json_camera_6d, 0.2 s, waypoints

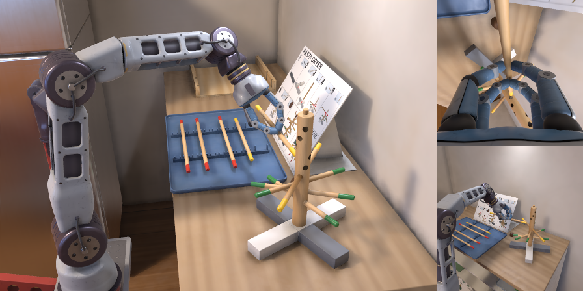R 146 -47 1148, 58 81 10, 82 -57 -11, 6, tips 18 -14 146, 18 8 144, -18 4 144, -18 -6 146. Camera 722, -4 -88 -48
{"arm": {"position": [0.146, -0.047, 1.148], "rotation": [0.032, -0.140, 0.990, 0.817, -0.566, -0.107], "gripper": 0.006, "thumb": [0.018, -0.014, 0.146], "index": [0.018, 0.008, 0.144], "middle": [-0.018, 0.004, 0.144], "ring": [-0.018, -0.006, 0.146]}}

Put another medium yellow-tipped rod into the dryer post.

{"arm": {"position": [0.147, -0.046, 1.138], "rotation": [0.052, -0.160, 0.986, 0.811, -0.569, -0.135], "gripper": 0.000, "thumb": [0.018, -0.004, 0.142], "index": [0.020, -0.004, 0.139], "middle": [-0.018, -0.009, 0.138], "ring": [-0.018, 0.010, 0.138]}}
